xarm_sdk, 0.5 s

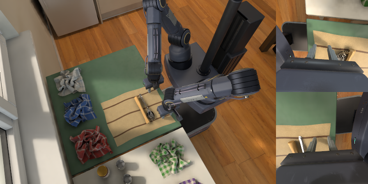R 344 -7 825, 0 0 -100, -100 4 0, 37. L 352 173 823, 0 0 -100, 100 -3 0, 38. Base. Camera 651 490 1867, -19 -44 -88, -90 44 -3
right.set_servo_cartesian([343.6, -6.7, 824.6, 179.9, -0.1, -92.3])
right.set_gripper_position(289)
left.set_servo_cartesian([351.7, 173.4, 823.3, 179.8, 0.2, 88.3])
left.set_gripper_position(296)
base.move(0.0, 0.0, 0.0)

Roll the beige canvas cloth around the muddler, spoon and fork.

right.set_servo_cartesian([343.7, -6.0, 815.1, 179.9, -0.2, -92.3])
left.set_servo_cartesian([351.8, 173.5, 814.7, 179.7, 0.2, 88.3])
